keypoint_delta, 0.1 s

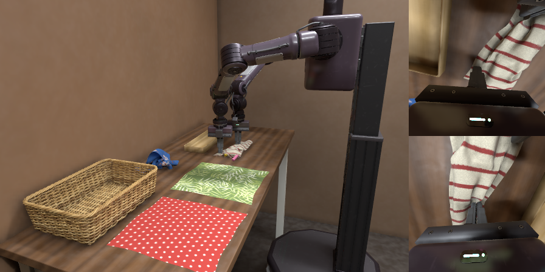R 160 476 1440, 0 100 -1, -98 0 19, 2. L 64 474 1336, 0 100 0, 98 0 -20, 0. Base. Camera 489, -1 29 96, 100 3 0

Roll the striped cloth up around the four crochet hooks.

R500502501504499498496499500 L499493500500499501500499501 B500500500
